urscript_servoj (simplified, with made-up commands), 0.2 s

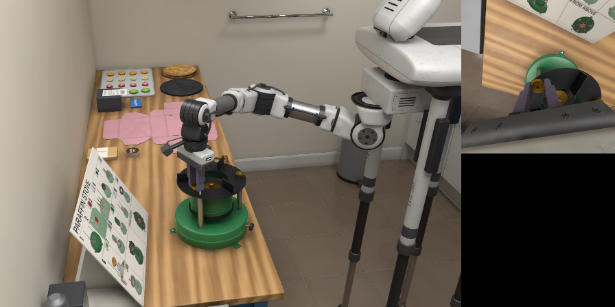R joints 26 101 -79 76 -82 103 -159, 815 135 1004, 0 0 -100, 52 -85 0, 25. Torso joints 587. Base. Camera 953 1335 1768, -17 -86 -48, -98 19 1
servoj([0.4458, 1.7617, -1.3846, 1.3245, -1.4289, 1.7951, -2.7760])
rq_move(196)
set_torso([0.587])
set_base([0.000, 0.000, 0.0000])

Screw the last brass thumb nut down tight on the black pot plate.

servoj([0.4711, 1.7571, -1.3790, 1.3658, -1.4252, 1.7937, -2.7847])
rq_move(254)
